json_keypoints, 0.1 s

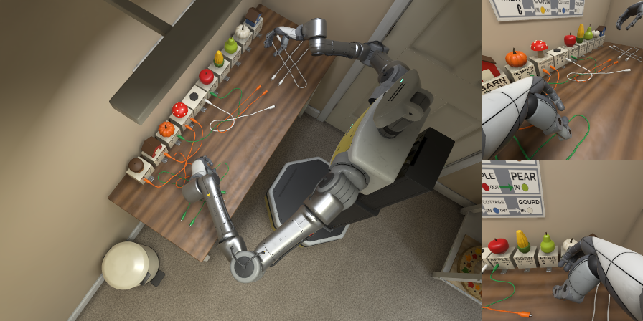R 599 -271 173, 18 51 -84, 94 -34 0, 40, tips 14 23 134, 25 79 135, 6 79 135, -11 80 131. L 524 314 67, -32 -43 -84, -87 49 8, 5, tips 17 -35 122, 19 -66 123, 7 -47 80, -11 -44 71. Base. Camera 274 631 1513, 11 -27 -96, -84 -54 6
{"right": {"points": [576.5, -332.5, 274.0, 570.6, -260.7, 173.5, 626.7, -280.9, 173.4], "thumb": [14.0, 22.9, 134.2], "index": [24.7, 78.6, 135.2], "middle": [6.5, 78.9, 135.2], "ring": [-11.3, 79.6, 131.4]}, "left": {"points": [562.6, 365.9, 168.9, 513.4, 320.6, 68.5, 535.1, 308.2, 66.5], "thumb": [17.2, -35.2, 122.0], "index": [19.1, -65.8, 123.1], "middle": [6.8, -47.1, 80.2], "ring": [-10.7, -43.6, 71.4]}, "base": [0.0, 0.0, 0.000]}

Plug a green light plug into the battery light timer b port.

{"right": {"points": [576.5, -332.5, 273.9, 570.7, -260.8, 173.4, 626.6, -280.9, 173.4], "thumb": [13.9, 23.2, 134.2], "index": [24.7, 78.7, 135.2], "middle": [6.5, 79.2, 135.2], "ring": [-11.3, 79.5, 131.4]}, "left": {"points": [556.5, 381.5, 164.4, 501.0, 343.7, 64.1, 520.1, 327.9, 62.6], "thumb": [17.3, -35.0, 122.0], "index": [19.0, -65.0, 123.1], "middle": [6.7, -47.5, 79.8], "ring": [-10.7, -43.5, 71.2]}}
